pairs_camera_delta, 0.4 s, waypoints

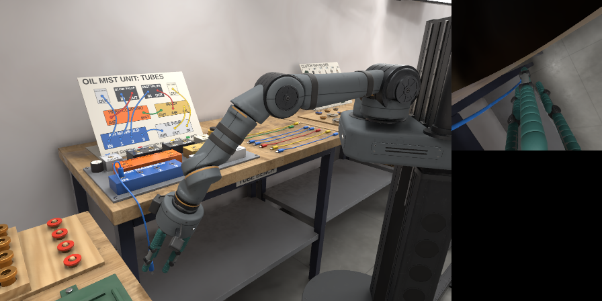R -180 288 768, -43 82 39, 61 -6 79, 45. Base. Camera 1184, 0 -94 -33

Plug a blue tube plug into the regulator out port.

position x=-6 y=+4 z=+1 rotation rx=-0.2 ry=-0.3 rz=+0.2 grip=+1 | base forward=+0 left=+0 turn_left=+0.0
